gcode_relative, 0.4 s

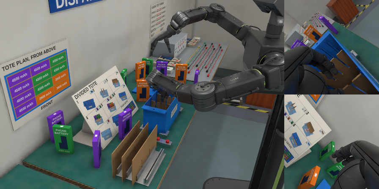R 561 -201 363, 0 0 -100, 100 0 0, 81, tips 13 -10 103, 18 89 104, 3 90 105, -11 90 102, -24 88 86. L 518 2 168, -2 -13 -99, 30 95 -12, 25, tips 13 -21 104, 20 -58 106, 6 -58 105, -8 -34 56, -18 -33 50. Base. Camera 462 1233 839, 12 -87 -47, -99 -15 2

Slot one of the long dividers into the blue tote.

T2 G91 G1 X14.0 Y49.0 Z20.1 A0.9 B-0.2 C13.9 S28.3
T2 M100 (thumb) -0.1 0.9 0.1
